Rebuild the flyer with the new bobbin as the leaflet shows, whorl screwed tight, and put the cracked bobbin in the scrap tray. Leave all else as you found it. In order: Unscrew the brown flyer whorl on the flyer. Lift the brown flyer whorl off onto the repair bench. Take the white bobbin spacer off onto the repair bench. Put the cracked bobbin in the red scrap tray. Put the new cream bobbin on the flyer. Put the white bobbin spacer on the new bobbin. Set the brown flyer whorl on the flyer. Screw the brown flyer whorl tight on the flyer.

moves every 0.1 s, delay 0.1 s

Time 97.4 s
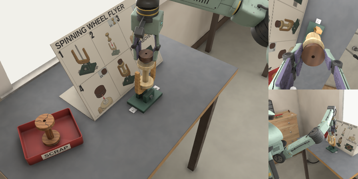C546 R513639420500600500590500457046e598605405

R500501499500557500500e500501501
R499501499500554500500
R499501499500538500500
R499501499500516501500
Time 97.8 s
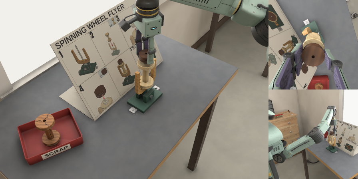C546 R513639420500600500532500405046e598604404

hold
R499500499500500500500
hold
R499500499500500500512
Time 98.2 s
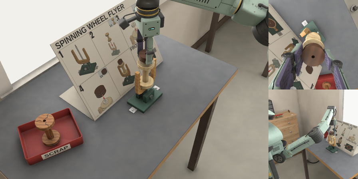C546 R513639420500600500526500403046e598603404

hold
hold
hold
R500500500500498500500
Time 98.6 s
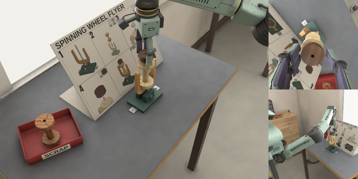C546 R513639419500600500526500403058e598603404

R500500500500481500500
R500500500500459500500
R500501501500447500500e498511505
R500501500500443500500
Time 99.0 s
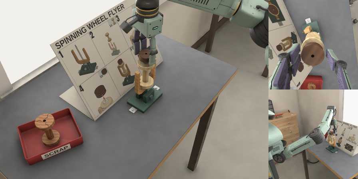C546 R513639419500600500561500420058e598606405

R500500500500443500500e497510505
R500500500500442500500
R500500500500442500500e496509504
R500500500500444499500
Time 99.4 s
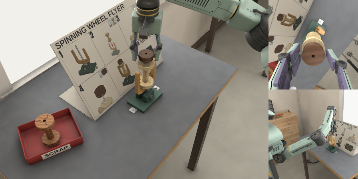C546 R513640419499600500600501492058e597611408

R500500500500443499500e496508502
R500500500500444500500
R500500500500444500500e499503501
R500500500500443500500e501496499
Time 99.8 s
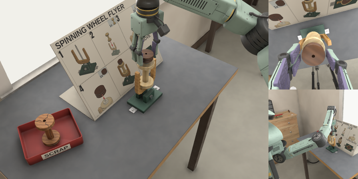C546 R513639420500600500573500568058e595614409

R500500500500443500500
R500500500500443500500e498505501
R500501500500443500500e501498499
R500500500500443500500e502495498
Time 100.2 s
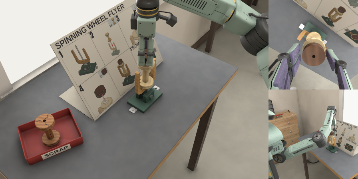C546 R513640420500600500498500600058e595615409

R500499500500443500500
R500500500500443500500e499502501
R500501500500443500500e502496499
R500500500500443500500
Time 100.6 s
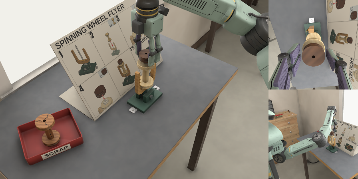C546 R513640420500600500424500565058e595615409

R500499500500444500500e499504501
R500500500500444500500e502496499
R500500500500444500500e502497499
R500500499500444500500e499503501
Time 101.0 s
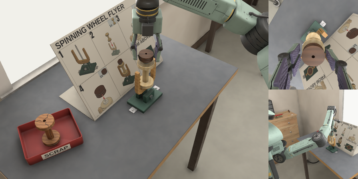C546 R513640420500600500401500488058e595614409

R499501500500461500500
R500500500500483500500
hold
R500500500500500500483
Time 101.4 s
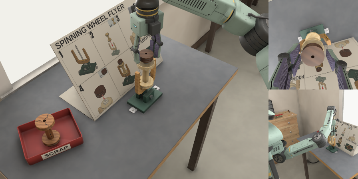C546 R513639419500600500416500445058e594615409

hold
hold
hold
R500500500
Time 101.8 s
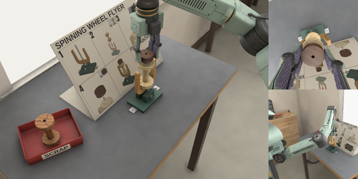C546 R513640420500600500416500445046e594615409

hold
R500500500500502500493
R500500500500519500500e503495498
R500500500500541500504
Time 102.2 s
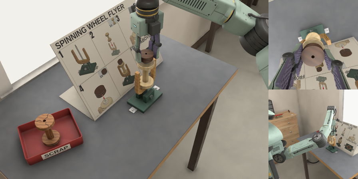C546 R513640420500600500414500448046e594615409

R500500500500554500500e504492497
R500500500500556500500
R501500500500557500500e505490497
R501500500500557500500
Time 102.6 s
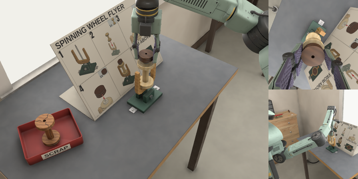C546 R513640420500600500403500523046e595612408

R501500500500557500500e505489495
R501500499500557500500
R501500499501557500500e506487494
R501500499501557500500
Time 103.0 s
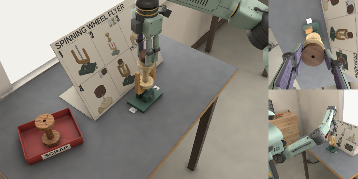C546 R513640420500600500452500588046e597608406

R501500499500556500500
R501500499500557500500e501498499
R501500499500557500500
R501500499500558500500e500502501
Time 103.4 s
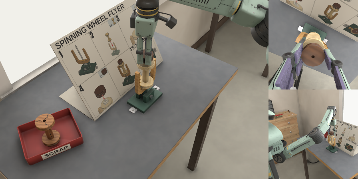C546 R513640420500600500533500594046e598605405

R501500498500556500500
R500500498499558500500e499502501
R500500498499557500500
R500500498500557500500e499500500
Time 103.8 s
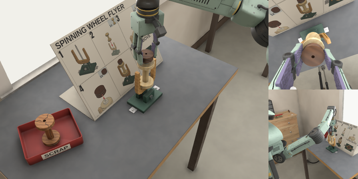C546 R513640420500600500593500538046e598605405

R500500498500556500500e499502501
R500500499499556500500
R500500499499557500500e500500500
R500500499500556500500
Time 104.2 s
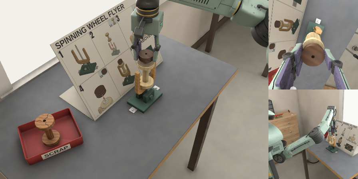C546 R513640420500600500590500457046e598605405

R499501499500557500500
R499501499500556500500
R499501499500538500500
R500500499500515500500
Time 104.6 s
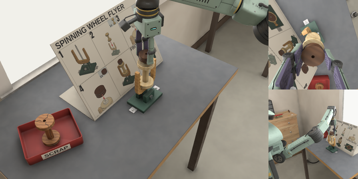C546 R513640420500600500532500405046e598603404

hold
hold
R499500499500500500512
hold
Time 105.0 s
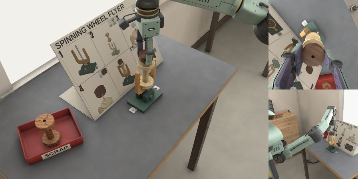C546 R513640420500600500525500403046e599602403

R500500500
hold
R500500500500498500500
R500500500500481500500
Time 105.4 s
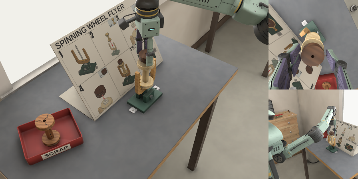C546 R513640419500600500526500403058e599602403

R500500500500459500500e499508505
R500501501500446500500
R500500500500443500500e497512506
R500500500500444500500
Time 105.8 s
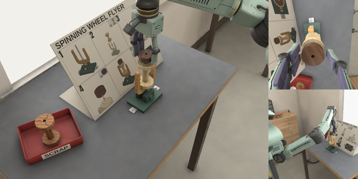C546 R513640420500600500576500435058e598605405

R500500500500442500500e497510504
R500500500500442500500
R500500500500443499500e496508503
R500500500500444500500
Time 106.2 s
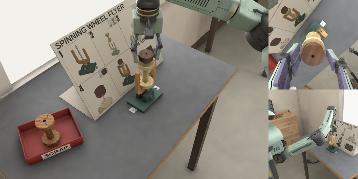C546 R513640420500600500599500513058e597610407

R500500500500444500500
R500501500500444500500e497508503
R500501500500443500500
R500500500501443500500e500500500
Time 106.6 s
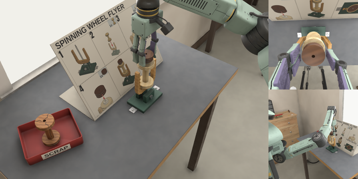C546 R513640420500600500557500582058e595614409

R500500500501443500500e501497499
R500500500500443500500e499500500
R500500500500443500500e499500500
R499500500500443500500e500496498
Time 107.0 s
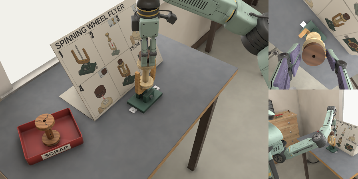C546 R513640420500600500477500597058e595615409

R500499499500443500500
R500499500500443500500e497505502
R500501500500444500500e501497500
R500501500500443500500e502496499
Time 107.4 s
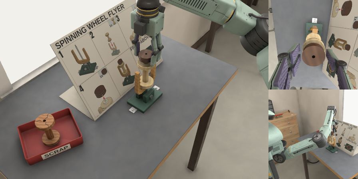C546 R513640420500600500412500548058e595615409

R500500500500443500500e500501500
R500500500500444500500e499501500
R500500500500445500500e501496499
R500500500500462500500
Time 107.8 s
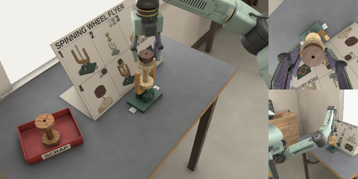C546 R513640420500600500405500468058e595615409

R500500500500484500500
hold
R500500500500500500483
hold
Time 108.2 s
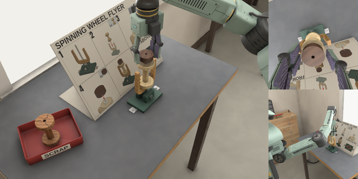C546 R513640420500600500416500446058e595614409

hold
hold
hold
hold
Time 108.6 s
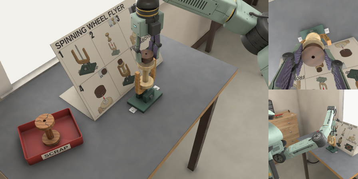C546 R513640420500600500416500446046e595614409

R500500500500502500493
R500500500500519500504e502495498
R500500500500541500500
R500500500501554500500e504490496
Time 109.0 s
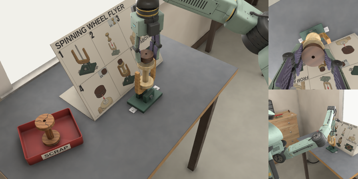C546 R513640420500600500407500463046e595614409

R500500500501557500500
R500500500500557500500e504489496
R500500500500557500500
R500500500500557500500e504487494
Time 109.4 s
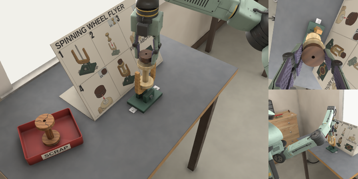C546 R513640420500600500410500544046e597610407

R501500500500556500500
R501500500500556500500e503489494
R501500500500556500500e502496498
R501500499500558500500
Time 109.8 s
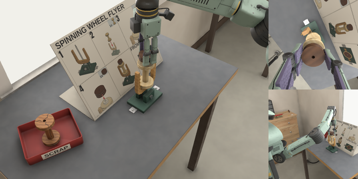C546 R513640420500600500472500596046e598605405

R501500499500557500500e501501501
R501500499500557500500
R501500499500557499500e500501500
R501500499500557499500e499503501
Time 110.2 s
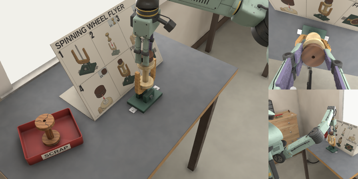C546 R513640420500600500553500585046e598604405

R501500499500557500500
R501500498500558500500e500502501
R501500498500556500500
R500500498499557500500
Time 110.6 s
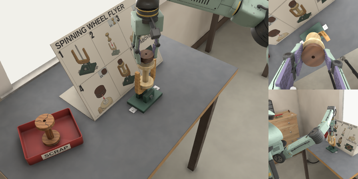C546 R513640420500600501598500518046e598605405

R500500498499558500500e499500500
R500500498500556500500
R500500498500556500500e500503502
R500500498500558500500
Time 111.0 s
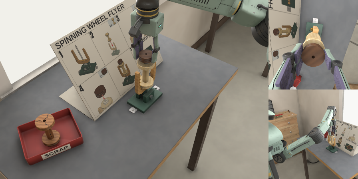C546 R513640420500600501579500439046e598604404

R500500498500555500500
R499500499500537501500
R499500499500515501500
hold
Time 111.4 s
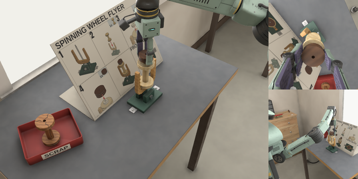C546 R513640420500600500526500403046e598603404

R499500499500500500500
hold
R499500499500499500512
hold
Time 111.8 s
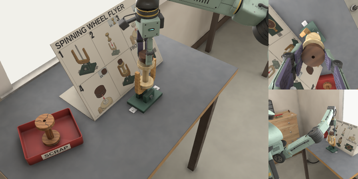C546 R513640420500600500524500403046e598603404

hold
hold
R500500500500499500500
R500500500500483500500
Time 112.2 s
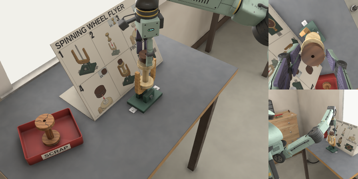C546 R513640420500600500525500403058e598603404

R500500500500462500500e501507503
R500501500500449500500
R500500500500446500500e498510505
R500500500500448500500
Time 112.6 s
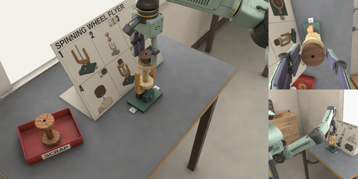C546 R513640420500600500572500431058e598606405

R500500500500447500500
R500500500500447500500e496510504
R500500500500447499500
R500500500500446499500e497507502
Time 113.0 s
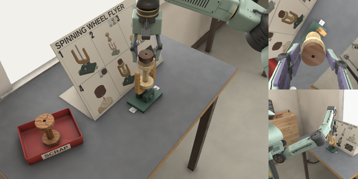C546 R513640420500600500600500502058e597611408

R500500500500447500500
R500500500500448500500
R500500500500447500500e497508503
R500500500500446500500e501497499
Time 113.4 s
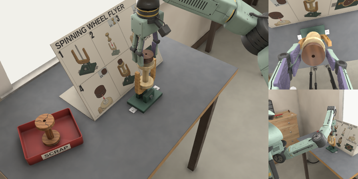C546 R513640420500600500570500572058e595615409

R500500500500448500500e502494498
R500500500500448500500
R500500500500446500500e498506502
R500501500500446500500e501497499
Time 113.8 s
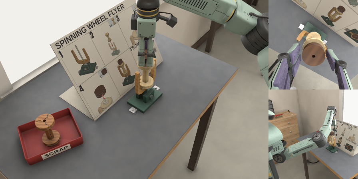C546 R513640420500600500500500600058e595615409

R500500500501446500500e502494498
R500499500500447500500
R500500500500447500500e499502501
R499501500500448500500e502496499
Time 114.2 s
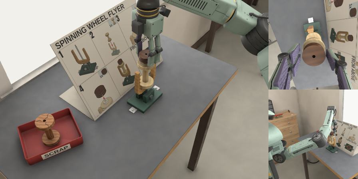C546 R513640420500600500429500570058e595615409

R500500500500448500500
R500500500500447500500e498504501
R500501500500446500500e501498499
R500500500500448500500e502495498
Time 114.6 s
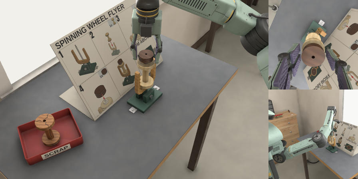C546 R513640420500600500400500500058e595615409

R500499499500448500500
R500500500500447500500e498506502
R500500500500448500500
R500500500500464500500
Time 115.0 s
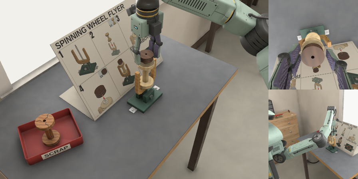C546 R513640420500600500428500431058e595615409

R500500500500484500500
hold
R500500500500501500460
R500500500500501500460
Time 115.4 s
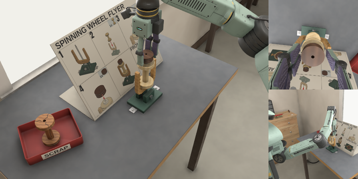C546 R513640420500600500446500416058e594617410

R500500500500500500460
R500500500500500500460
R500500500500500500490
R500500500500500500490
